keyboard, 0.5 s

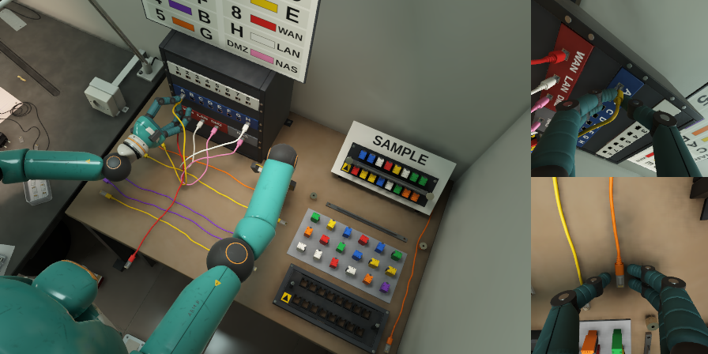R 70 1154 490, 0 100 0, 44 0 90, 23, tips 0 -21 146, 12 18 147, -12 20 147. L -200 969 679, 58 -3 81, -46 -84 30, 12, tips 0 8 145, 12 -11 143, -12 -32 147. Base. Camera 1171, 3 90 43, 100 -3 0

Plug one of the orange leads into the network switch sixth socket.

R> r2 x23 thumb 0 12 -1 index 0 -12 -1 middle 0 -12 -1 L> d1 w9 i2 l1 x12
